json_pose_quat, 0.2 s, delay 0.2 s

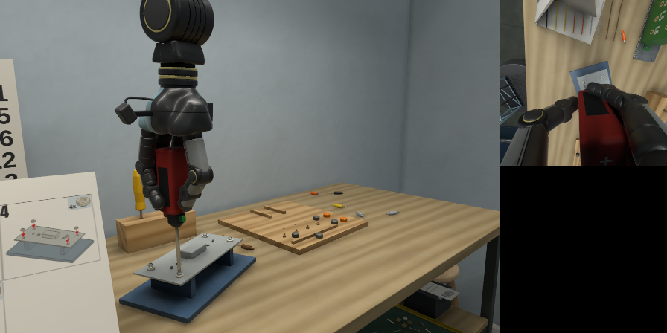R 656 68 204, 7 -1 -100, 94 -32 7, 36, tips 0 -19 174, 30 14 176, 0 40 179, -30 12 175. Camera 296 537 349, 43 -89 -17, -90 -43 -2
{"arm": {"position": [0.656, 0.068, 0.204], "rotation": [0.025, 0.813, 0.581, 0.023], "gripper": 0.036, "thumb": [0.000, -0.019, 0.174], "index": [0.030, 0.014, 0.176], "middle": [0.000, 0.040, 0.179], "ring": [-0.030, 0.012, 0.175]}}

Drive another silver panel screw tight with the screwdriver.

{"arm": {"position": [0.656, 0.068, 0.205], "rotation": [0.025, 0.812, 0.583, 0.022], "gripper": 0.020, "thumb": [0.000, -0.003, 0.167], "index": [0.030, 0.011, 0.175], "middle": [0.000, 0.019, 0.175], "ring": [-0.030, 0.009, 0.175]}}
